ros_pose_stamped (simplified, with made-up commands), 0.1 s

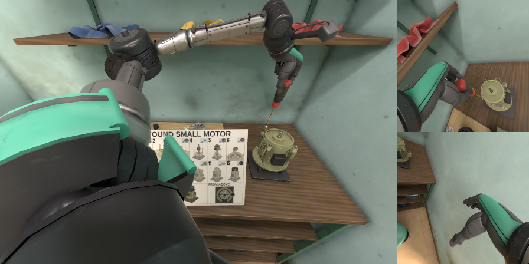R 258 -375 481, 0 0 -100, 99 14 0, 96, tips 15 -12 123, 21 106 124, 4 106 125, -13 107 122, -28 104 102. L 540 301 393, 11 -4 -99, -99 -7 -11, 14, tips 11 -27 124, 15 -66 125, 7 -45 63, -10 -43 56, -22 -42 51. Base. Head 57 39. Camera 49 72 580, 42 65 -63, 84 -55 -1
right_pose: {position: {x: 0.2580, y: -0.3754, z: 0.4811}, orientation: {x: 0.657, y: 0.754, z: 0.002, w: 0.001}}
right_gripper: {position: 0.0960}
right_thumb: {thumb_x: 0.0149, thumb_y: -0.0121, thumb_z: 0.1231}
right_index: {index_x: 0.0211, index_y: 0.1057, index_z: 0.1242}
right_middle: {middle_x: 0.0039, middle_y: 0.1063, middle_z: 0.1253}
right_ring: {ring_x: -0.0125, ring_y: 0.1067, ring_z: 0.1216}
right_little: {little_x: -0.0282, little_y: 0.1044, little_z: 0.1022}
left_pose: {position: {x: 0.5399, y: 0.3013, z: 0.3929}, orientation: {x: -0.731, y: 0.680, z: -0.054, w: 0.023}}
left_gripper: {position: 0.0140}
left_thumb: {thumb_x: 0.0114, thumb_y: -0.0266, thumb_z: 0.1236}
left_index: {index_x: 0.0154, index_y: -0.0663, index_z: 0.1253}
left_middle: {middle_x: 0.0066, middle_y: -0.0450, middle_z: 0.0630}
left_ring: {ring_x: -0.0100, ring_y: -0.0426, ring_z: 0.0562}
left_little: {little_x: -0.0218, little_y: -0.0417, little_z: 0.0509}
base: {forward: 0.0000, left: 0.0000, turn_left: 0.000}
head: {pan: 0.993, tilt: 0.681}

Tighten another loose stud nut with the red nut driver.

right_pose: {position: {x: 0.2589, y: -0.3761, z: 0.4810}, orientation: {x: 0.657, y: 0.754, z: 0.002, w: 0.001}}
left_pose: {position: {x: 0.5404, y: 0.3002, z: 0.3928}, orientation: {x: -0.874, y: 0.476, z: -0.088, w: 0.047}}
left_gripper: {position: 0.0000}
left_thumb: {thumb_x: 0.0178, thumb_y: -0.0644, thumb_z: 0.1068}
left_index: {index_x: 0.0219, index_y: -0.0300, index_z: 0.1072}
left_middle: {middle_x: 0.0065, middle_y: -0.0452, middle_z: 0.0634}
left_ring: {ring_x: -0.0101, ring_y: -0.0427, ring_z: 0.0560}
left_little: {little_x: -0.0215, little_y: -0.0417, little_z: 0.0509}
base: {forward: 0.0002, left: 0.0000, turn_left: 0.000}
head: {pan: 0.992, tilt: 0.681}
